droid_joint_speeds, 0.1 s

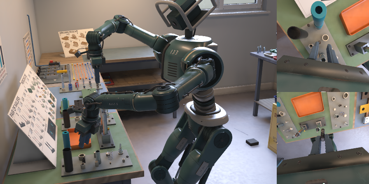R joints 121 22 -111 90 -62 83 -120, 470 -80 1065, 0 -1 -100, 1 -100 1, 13. L joints 82 45 -92 85 86 -63 -1, 567 210 881, 23 -22 -95, -66 -75 1, 25. Torso joints 382. Base. Camera 581 1391 1498, -20 -92 -33, -98 22 -3

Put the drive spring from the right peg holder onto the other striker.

[-0.09, -0.16, 0.02, 0.01, -0.04, -0.10, 0.16, 1.00, -0.29, -0.08, -0.01, -0.23, -0.06, 0.28, -0.26, 0.77, 0.002, 0.000, 0.000, 0.00]
